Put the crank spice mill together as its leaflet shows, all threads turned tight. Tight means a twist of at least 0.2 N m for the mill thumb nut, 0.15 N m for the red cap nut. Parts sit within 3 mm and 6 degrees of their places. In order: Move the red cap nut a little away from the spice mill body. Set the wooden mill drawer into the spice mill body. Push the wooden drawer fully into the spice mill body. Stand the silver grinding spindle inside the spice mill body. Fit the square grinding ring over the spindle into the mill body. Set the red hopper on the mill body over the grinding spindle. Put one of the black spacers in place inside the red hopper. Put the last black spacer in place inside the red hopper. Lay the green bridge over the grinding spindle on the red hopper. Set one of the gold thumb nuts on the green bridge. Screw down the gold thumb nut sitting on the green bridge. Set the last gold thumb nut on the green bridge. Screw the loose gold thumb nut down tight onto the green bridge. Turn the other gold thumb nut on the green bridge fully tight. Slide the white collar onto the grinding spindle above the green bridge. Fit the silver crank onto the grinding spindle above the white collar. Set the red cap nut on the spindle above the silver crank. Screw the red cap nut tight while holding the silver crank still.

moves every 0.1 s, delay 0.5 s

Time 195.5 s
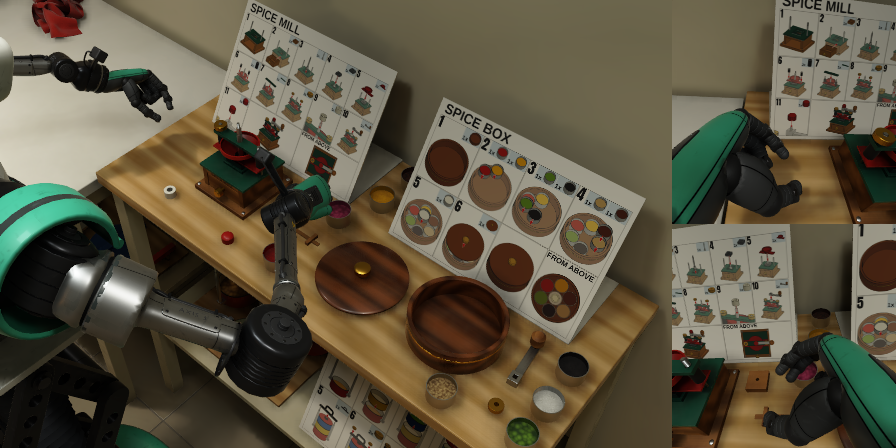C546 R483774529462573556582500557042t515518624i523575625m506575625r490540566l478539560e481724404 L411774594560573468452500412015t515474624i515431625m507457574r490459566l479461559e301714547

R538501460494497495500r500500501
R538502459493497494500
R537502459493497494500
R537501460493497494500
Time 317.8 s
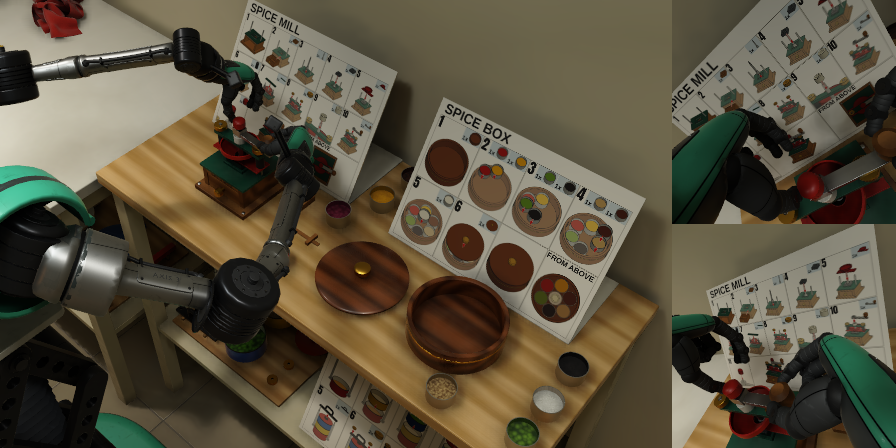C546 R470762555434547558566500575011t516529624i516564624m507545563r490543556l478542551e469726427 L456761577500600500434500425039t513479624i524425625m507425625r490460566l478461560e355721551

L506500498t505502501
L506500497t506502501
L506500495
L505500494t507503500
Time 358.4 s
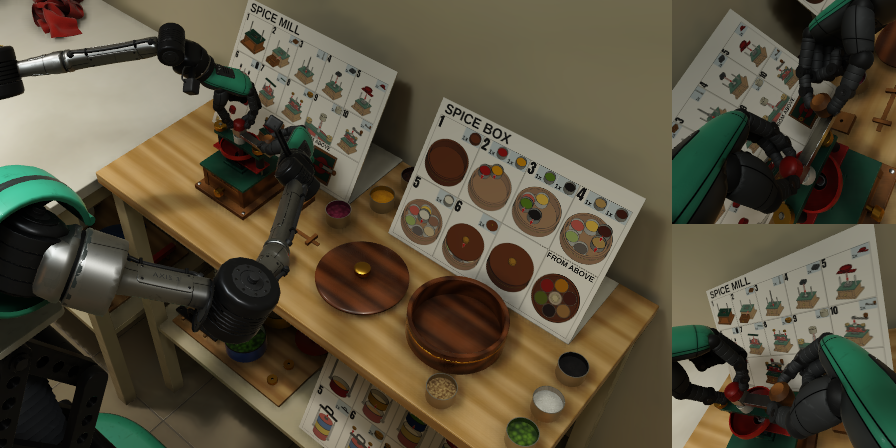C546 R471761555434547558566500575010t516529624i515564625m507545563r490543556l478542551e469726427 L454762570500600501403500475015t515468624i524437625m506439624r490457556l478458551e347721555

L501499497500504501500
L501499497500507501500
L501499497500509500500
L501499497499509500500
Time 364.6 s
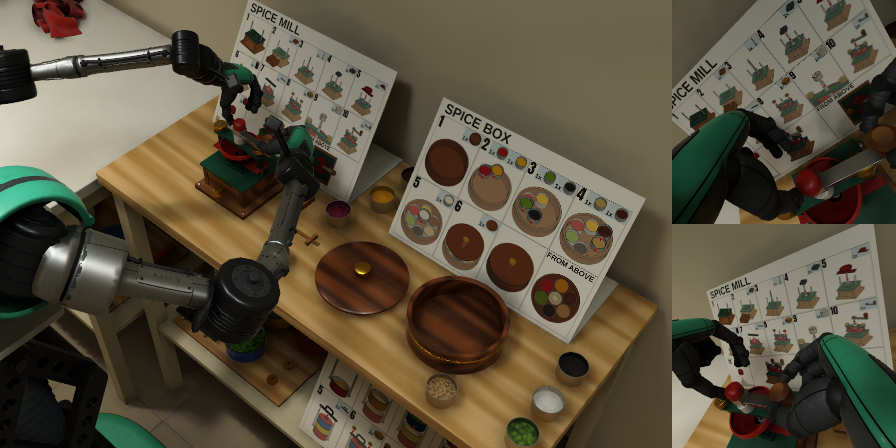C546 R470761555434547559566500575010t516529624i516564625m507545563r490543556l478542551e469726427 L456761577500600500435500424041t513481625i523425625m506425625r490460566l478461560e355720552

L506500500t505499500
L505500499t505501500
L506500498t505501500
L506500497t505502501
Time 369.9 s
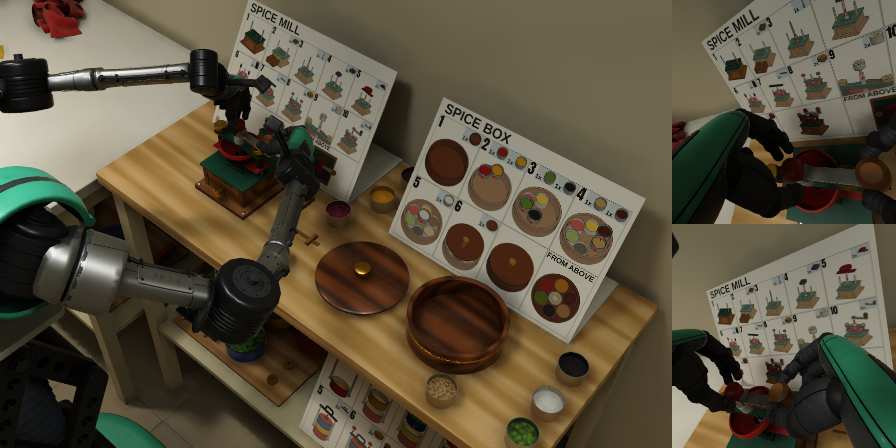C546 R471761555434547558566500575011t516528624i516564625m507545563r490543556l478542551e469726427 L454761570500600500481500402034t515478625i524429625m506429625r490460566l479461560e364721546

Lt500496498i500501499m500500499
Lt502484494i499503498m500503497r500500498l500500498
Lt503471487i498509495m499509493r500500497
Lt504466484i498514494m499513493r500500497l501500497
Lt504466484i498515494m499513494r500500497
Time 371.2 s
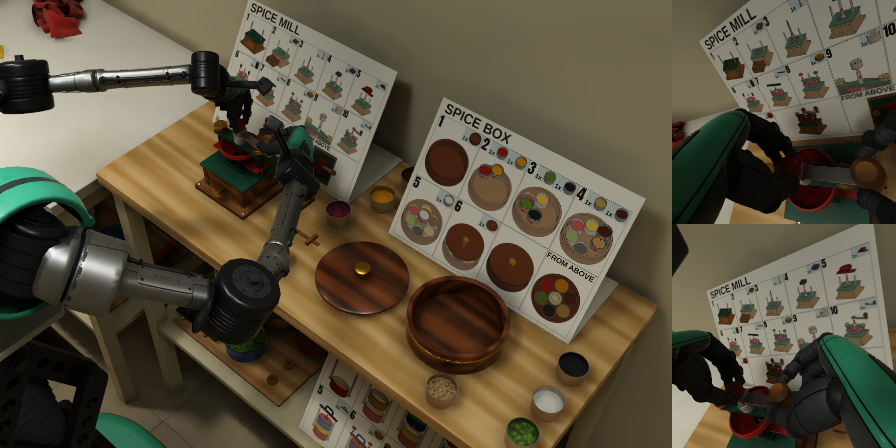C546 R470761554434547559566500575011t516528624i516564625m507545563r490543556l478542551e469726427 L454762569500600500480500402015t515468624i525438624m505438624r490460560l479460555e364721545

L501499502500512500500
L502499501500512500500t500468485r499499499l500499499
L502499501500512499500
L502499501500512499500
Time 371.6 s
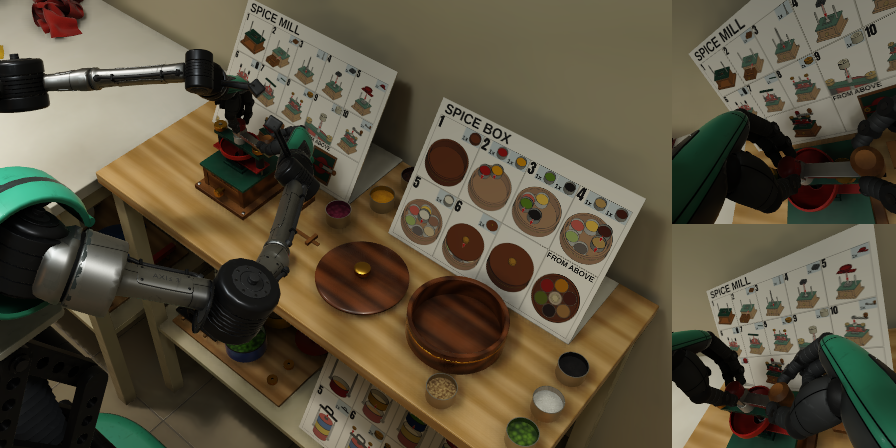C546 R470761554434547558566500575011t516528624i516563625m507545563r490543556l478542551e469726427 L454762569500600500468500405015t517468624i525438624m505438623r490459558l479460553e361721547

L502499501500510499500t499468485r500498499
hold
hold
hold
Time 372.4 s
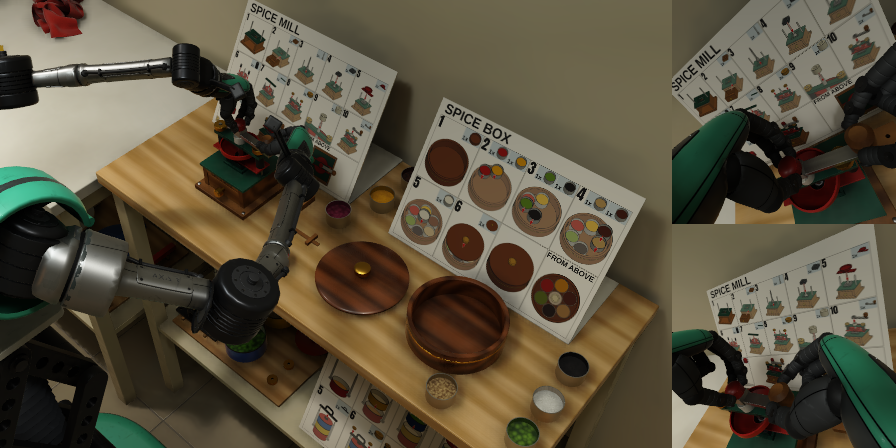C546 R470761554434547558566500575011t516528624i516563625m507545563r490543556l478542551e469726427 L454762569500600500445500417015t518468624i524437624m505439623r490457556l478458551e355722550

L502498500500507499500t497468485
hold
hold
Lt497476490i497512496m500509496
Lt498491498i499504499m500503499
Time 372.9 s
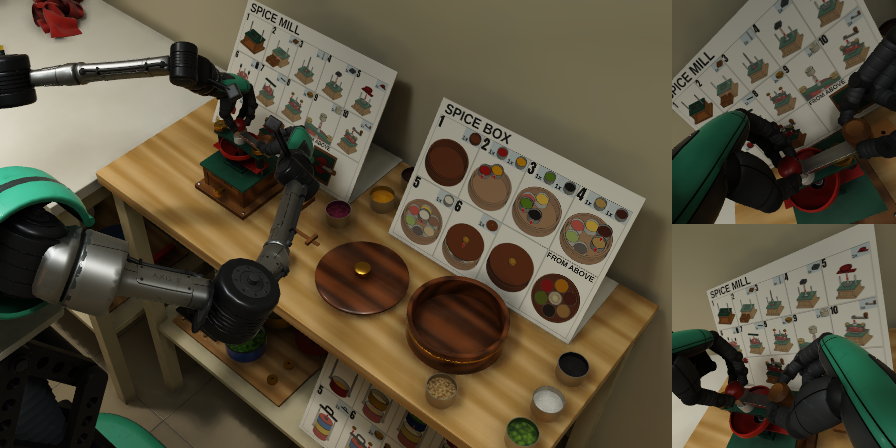C546 R470761554434547558566500575011t516528624i516563625m507545563r490543556l478542551e469726427 L454762569499600500438500422015t518468624i525437624m505439623r490457556l478458551e354722551

Lt500501500i501500500m500499500
Lt500501500i501499500
Lt500501500i500498500m500498500
Lt500501500i500497500m500498500
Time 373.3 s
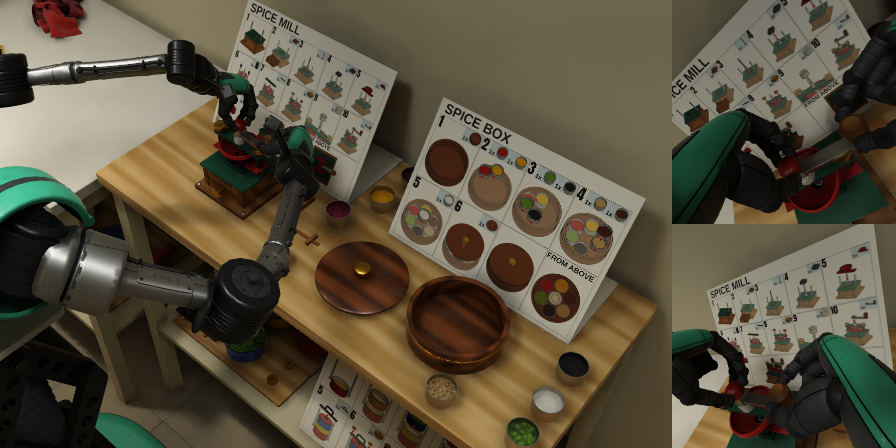C546 R470761554434547558566500575011t516528624i516563625m507545563r490543556l478542551e469726427 L454762569500600500434500425015t518468624i524437625m505439624r490457556l478458551e353723552

L500500500t499506499i500494500m500494500r500501501l500501501
Lt498507500m501492501r500501502
Li499496500m501494501r500502506l501502505
Lt498502501i499498501r500501504l501501503
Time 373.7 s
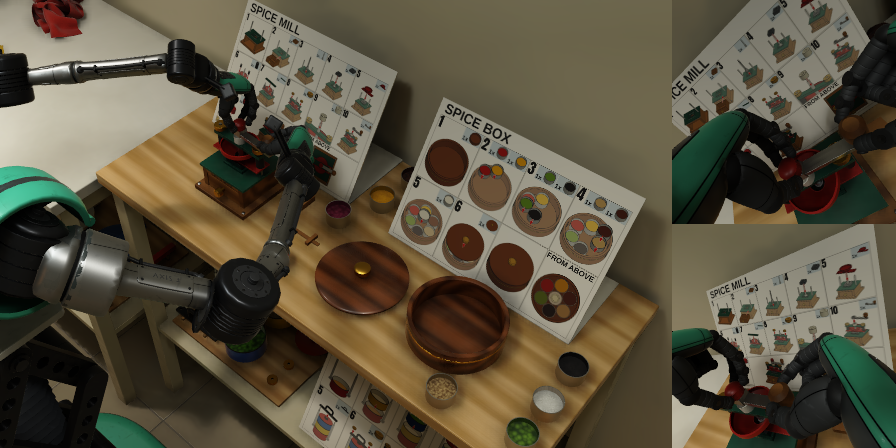C546 R470761555434547558566500575011t516528624i516563625m507545563r490543556l478542551e469726427 L455762569500600500433500426019t518471624i525436625m505437624r490457556l478458551e353722552

Lr500501506l501501505
Lr500501505l500501504
hold
hold
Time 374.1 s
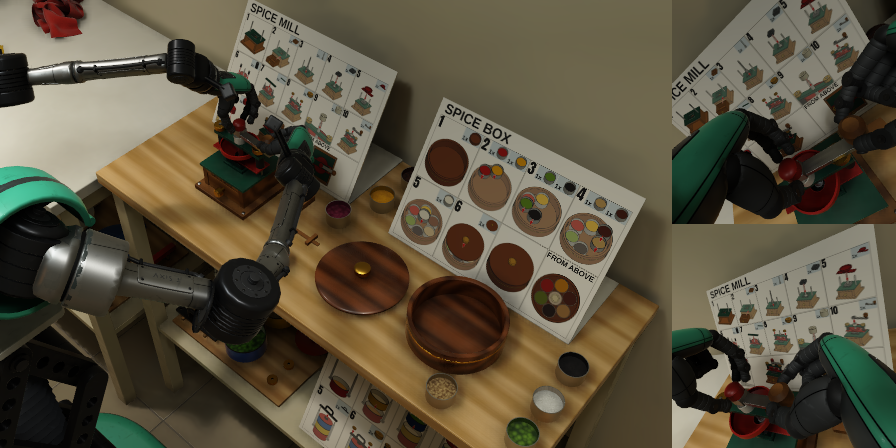C546 R470761555434547558566500575011t516528624i516563625m507545563r490543556l478542551e469726427 L455762569500600500433500426032t517477624i525430625m505430624r490458557l478459552e353722552

L500500500500482500500r500500501l501500501e512497495
L500500500500467500500
L501499499500472500500
hold
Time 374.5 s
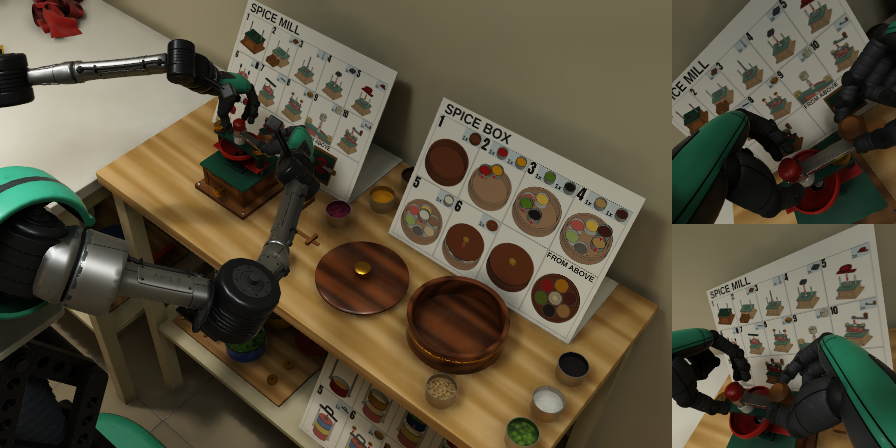C546 R470761555434547558566500575011t516528624i516563625m507545563r490543556l478542551e469726427 L455762569500600500433500426034t516478625i524429626m506429625r490460565l478461558e353723552

hold
L499500501501499500500
hold
hold
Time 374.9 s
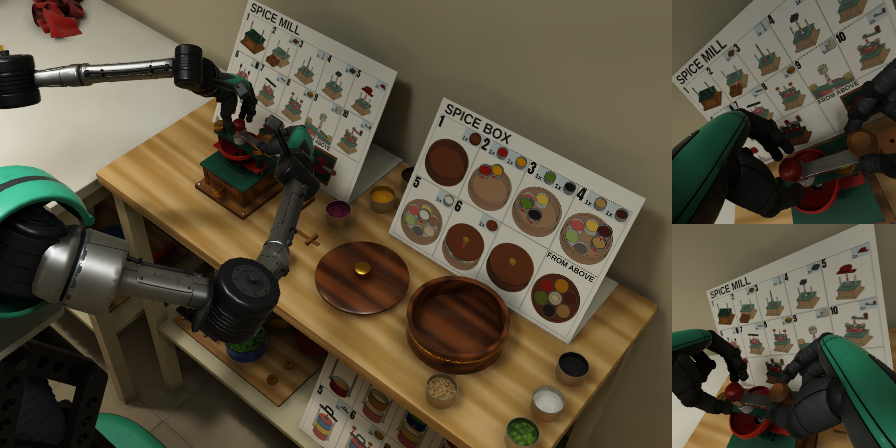C546 R470761555434547558566500575011t516528624i516563625m507545563r490543556l478542551e469726427 L454762569501600500455500410034t516478625i524429626m506429625r490460566l479461559e356722550

hold
hold
L500500501499501500500t499496500i500504500m501502501
Lt499490500i500510500m501507501
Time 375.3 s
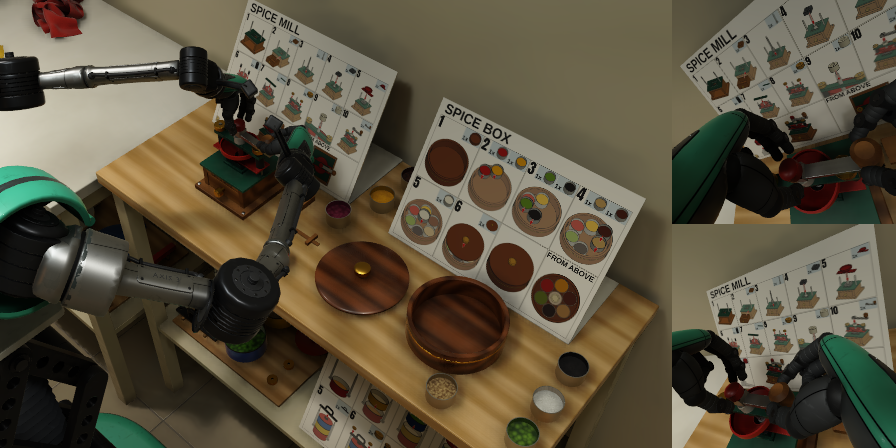C546 R470761555434547558566500575011t516528624i516563625m507545563r490543556l478542551e469726427 L454762570500600500460501408034t516478625i524429626m506429625r490460566l479461559e359722549

Lt500487500i500513500m500512500
Lt500493500i500504500m500507500
Lt501489496i499503498m500502498r500500499l500499499
Lt503475489i498510495m499506495r500500497l500500498
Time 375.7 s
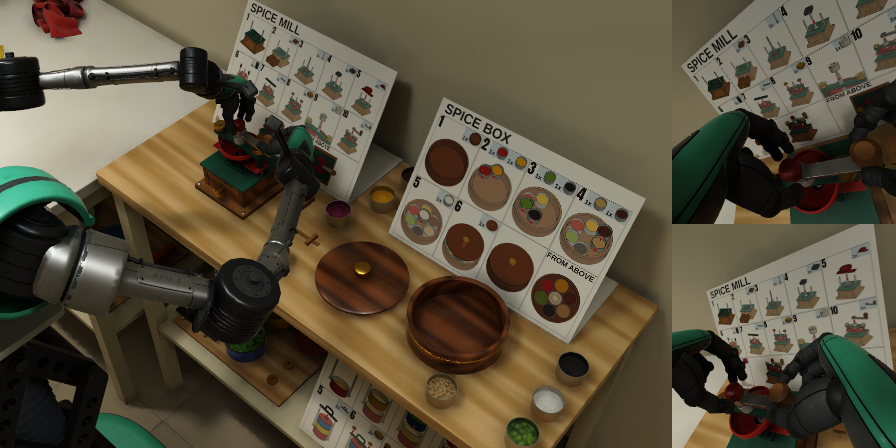C546 R470761555434547558566500575011t516528624i516563625m507545563r490543556l478542551e469726427 L454762569500600500460500408033t515477625i524430626m506429625r490460566l479461559e359722549

Lt505463482i497517493m499513492l501500497
Lt505465483i497518493r500500497l501500497
Lt505464483i497519492m500515493r500500497
Lr500500497l500500498
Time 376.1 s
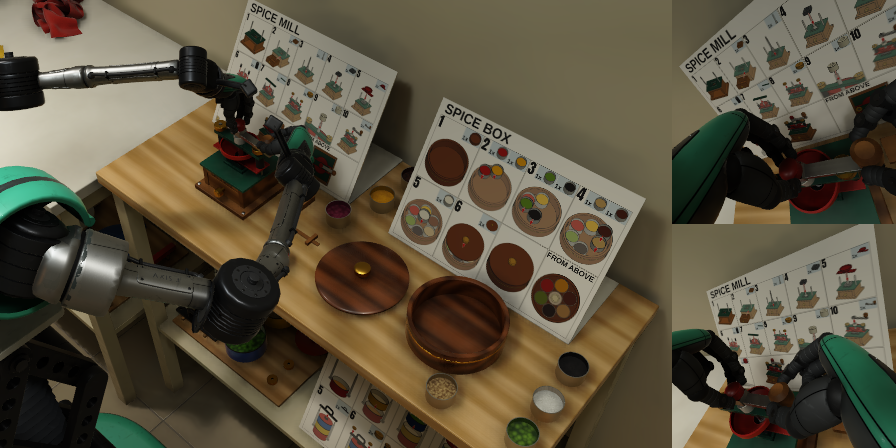C546 R470761554434547558566500575011t516528624i516564625m507545563r490543556l478542551e469726427 L454762569500600500459500409019t515471626i524437626m506438626r490460566l479461559e359722549

L500499502r500500497l500500498
Li496519493l500499498
Lr500499497l500499498
L500499501501504500500
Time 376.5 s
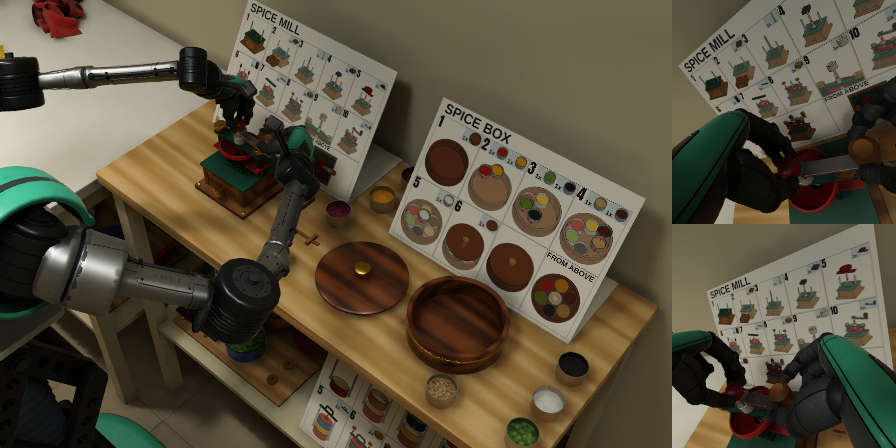C546 R470761555434547558566500575011t516529624i516564625m507545563r490543556l478542551e469726427 L454762569500600500459500409015t514468624i524438625m506438624r490460562l479461556e358722549

L500499501501508500500
L500499501500510500500i496519492m498515493r500499499l500499499
L501499501500510500500
L501499501500510500500
L500499501500510500500m500513494r499499499l500499499
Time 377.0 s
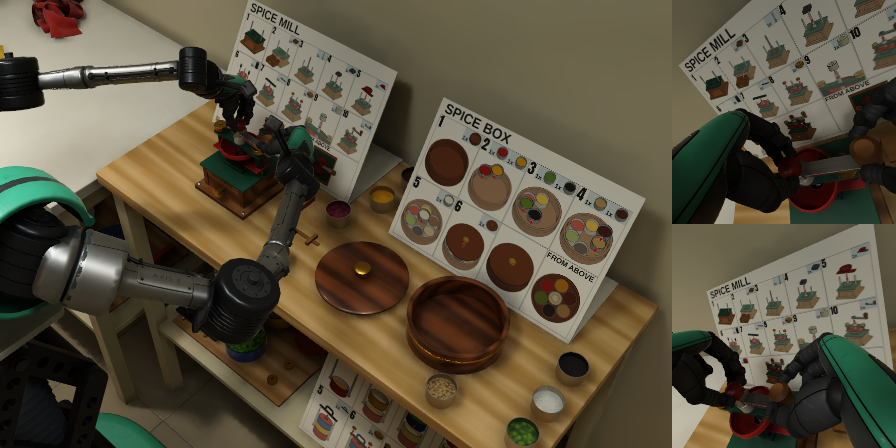C546 R470761554434547558566500575011t516528624i516564625m507545563r490543556l478542551e469726427 L454762569500600500460500409015t515468624i525438625m507438624r490460559l479460553e358722549

L500499501500511500500
L500499501500511500500
L501499501500511500500
L501499501500510500500t500465483i496520492r500499499
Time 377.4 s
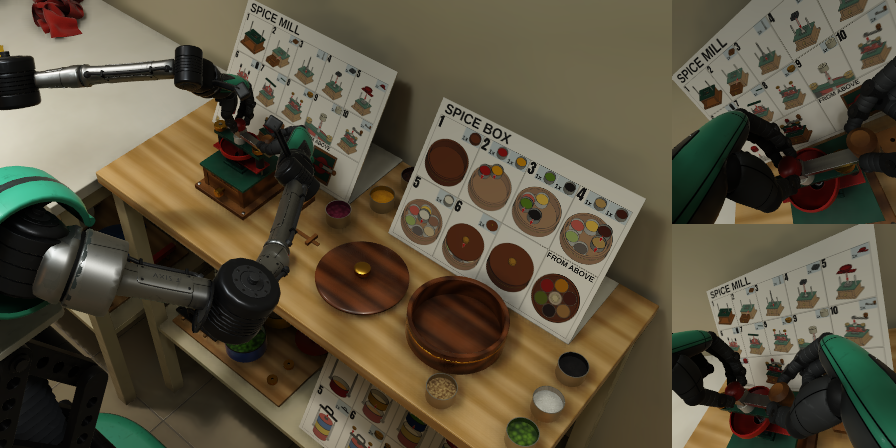C546 R470761555434547558566500575011t516528624i516564625m507545563r490543556l478542551e469726427 L454762569500600500449500414015t516468624i524438625m505439624r490458557l478459552e356722550

L501499500500510499500
L501499500500510499500
L501499500500507500500t497465483i497521491
hold
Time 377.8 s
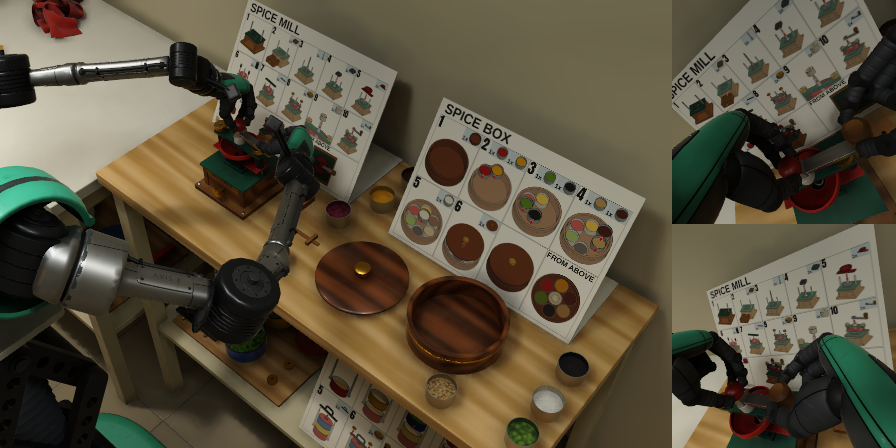C546 R470761555434547558566500575011t516528624i516564625m507545563r490543556l478542551e469726427 L454762569500600500436500423014t519468624i524437625m505440624r490458556l478458551e353722552

hold
L501499500500504500500t495466483i498522491m501511495
L501499500500508500500
L501499500500511500500t494466483
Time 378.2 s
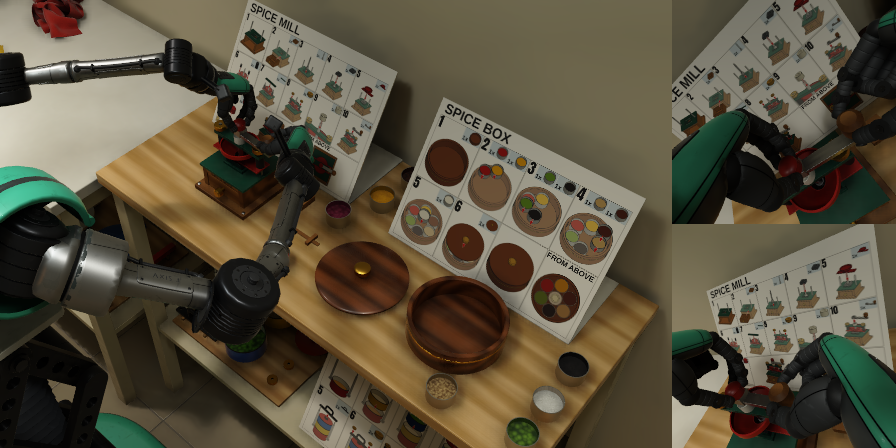C546 R470761554434547558566500575011t516528624i516564625m507545563r490543556l478542551e469726427 L454762569500600500428501431014t520468624i523437625m504441624r490457556l478458551e351723553

L501499500499510500500e495496504
L501499500499507499500t492466483i499523491
hold
hold
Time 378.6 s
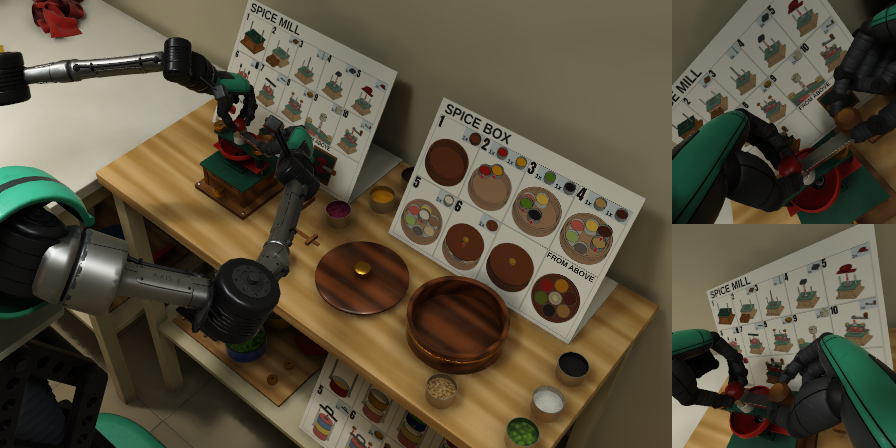C546 R470761554434547558566500575011t516528624i516564625m507545563r490543556l478542551e469726427 L454762569500600501424500435014t520467624i521436625m504441624r490457556l478458551e350722553

L501499499500505500500t491466483m502511494
L501499499500508500500
L501499499500511500500
L501499499499510500500
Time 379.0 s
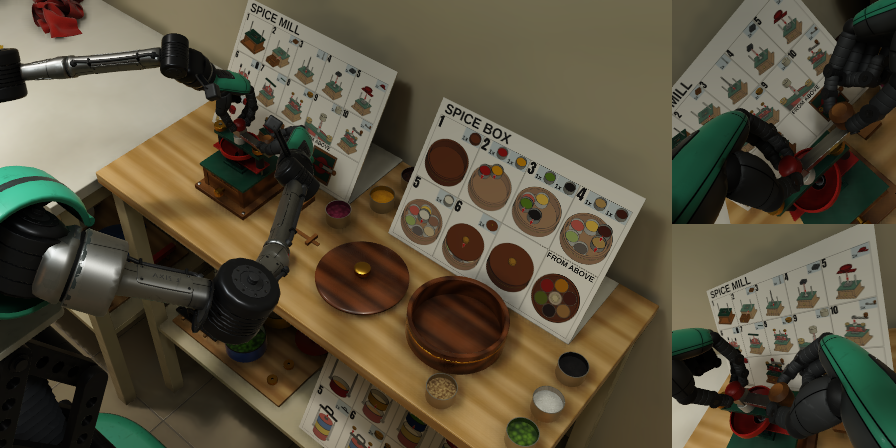C546 R470761554434547558566500575011t516528624i516563625m507545563r490543556l478542551e469726427 L454762569500600500418500443014t520467624i522436625m504441624r490457556l478458551e349722554

L501499499499507500500t491466483i498522491
hold
L501499499500502500500
Ri502491497
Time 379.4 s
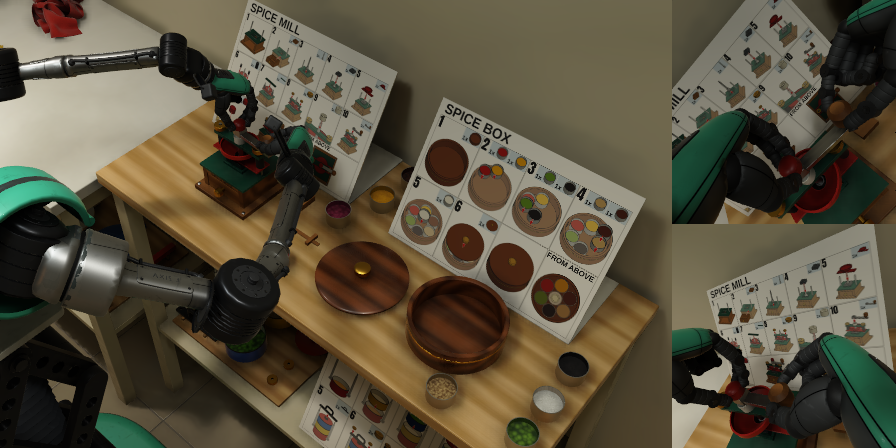C546 R470761554434547558566500575011t516528624i516563625m507545563r490543556l478542551e469726427 L454762569500600501414501448015t518467624i523436625m505439624r490457556l478458551e348721555

hold
Lt495483494i497511497m500507497
Ri500492498 Lt501500500i499500500m500501500
Lt500501500i500499500m500499500
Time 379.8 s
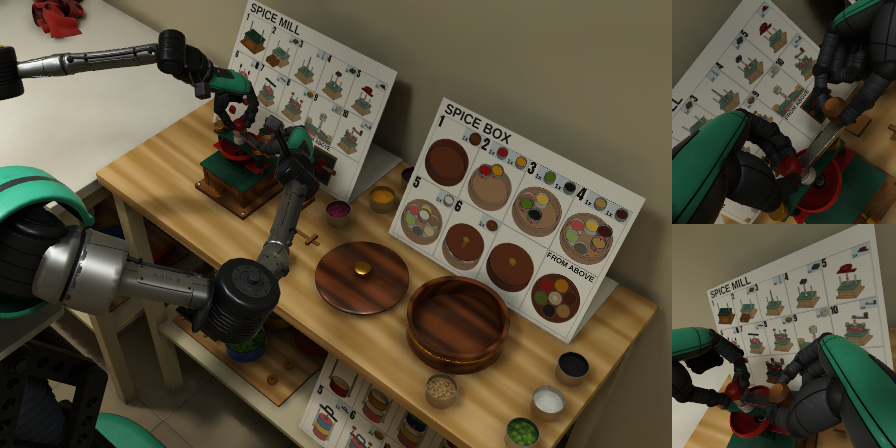C546 R470761554434547558566500575011t516527624i516563625m507545563r490543556l478542551e469726427 L454762569500600500411501454015t518467624i525437625m506439624r490457556l478458551e347721555

Rt498514496i501492498 L501499499t499501500i501499500m500498500
Lt499501500i501498500m500497500
Lt499501500i500497500m500497500
Lt498508500i499493500m500492500r500502504l500501503
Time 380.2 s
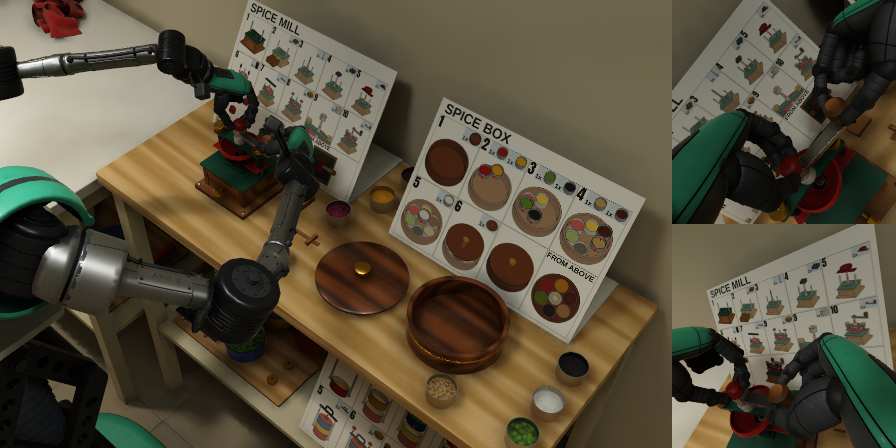C546 R470761554434547558566500575011t516527624i516562625m507545563r490543556l478542551e469726427 L454762569500600501411501455015t518468624i525436626m506439624r490457556l478458551e347721555

Rt498512497i501489497 Lt497508500i499495500m501492500
Lt498506500i499497500m501496500r500502507l501502506
Lt499501500l500501503
Li499500500r500500504l500500503
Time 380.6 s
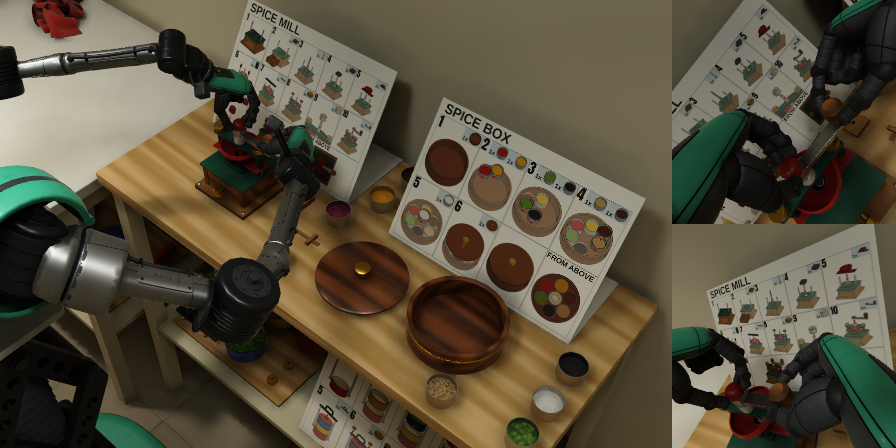C546 R470761555434547558566500575010t516529624i516564625m507545563r490543556l478542551e469726427 L454762569500600500410501456020t518471624i526435626m505436625r490457556l478458551e347721555

Lr500500502l500500502
Lt499500500r500500502
Lr500500502
Ll501500501
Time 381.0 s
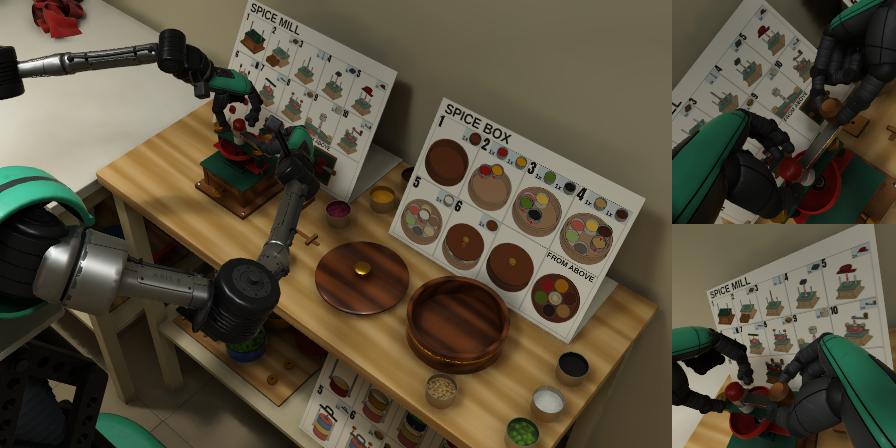C546 R470761555434547558566500575010t516529624i515564625m507545563r490543556l478542551e469726427 L454762569500600500410501456035t516478624i525429626m506428625r490459560l478460554e347721555

hold
R502501501
R503501503 Ll500501501
hold
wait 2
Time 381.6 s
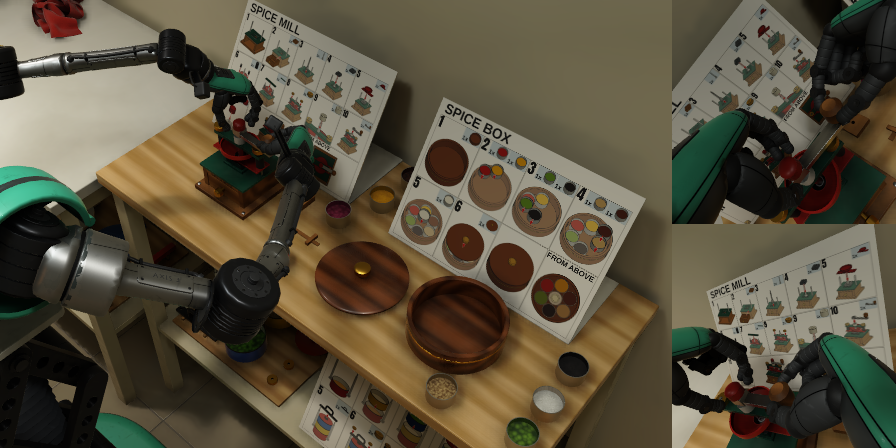C546 R470761555434547558566500575010t516529624i515564625m507545563r490543556l478542551e469726427 L454762569500600500410500456034t515478624i524429626m506429625r490459566l479460559e347721555

Rt499509498i501492498
Rt499503499i500497499
Rt500499500i500501500
Rt500499500i500501500
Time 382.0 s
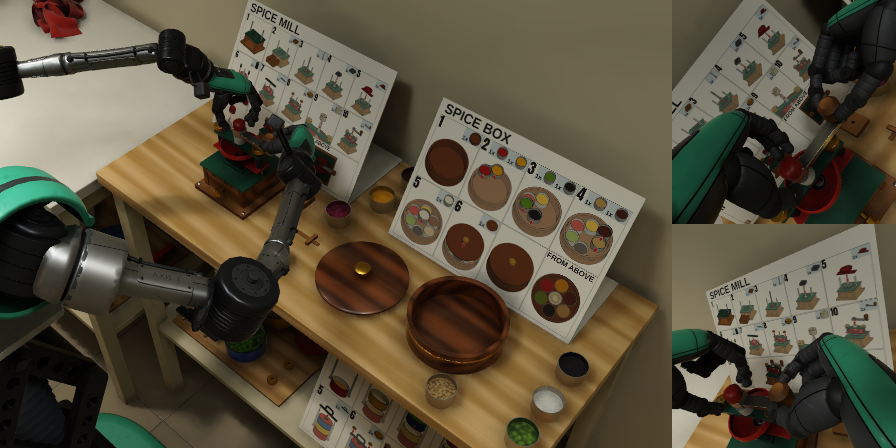C546 R471761555434547558566500575011t515529624i515565625m507545563r490543556l478542551e469726428 L454762569500600500410500456034t515478624i524429626m506429625r490459566l478461560e347721555

Rt500498500i500502500
Rt500498500i500502500
R500499500t500494500i500506500m500500502r500499501l500499501
Rt500489500i500511500m500499506r500497503
Rr500498506l501498505
Rm500500506l501499504
Rm500500506l501499506
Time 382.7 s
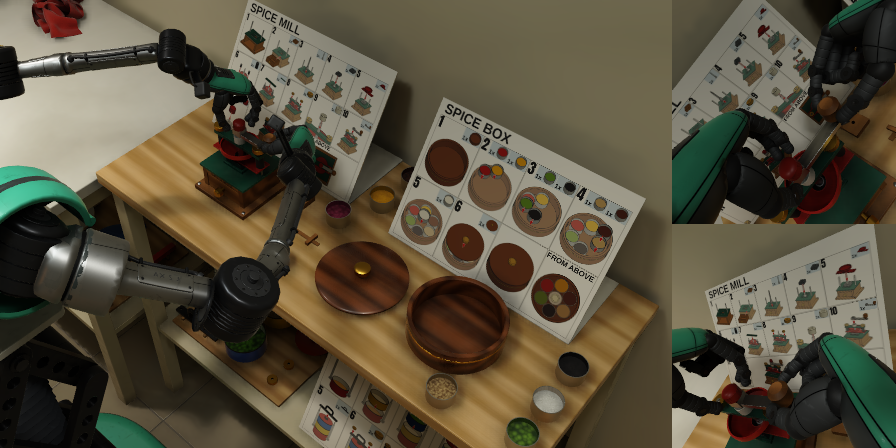C546 R471762555434547558566500575015t515526624i515567625m507545563r490543556l478542551e469726428 L454762569500600500410500456034t515478624i524429626m506429625r490459566l478461560e347721555

Rr500500502
Rr500500502l500499503
Rr500500502l500500502
Rr500500502
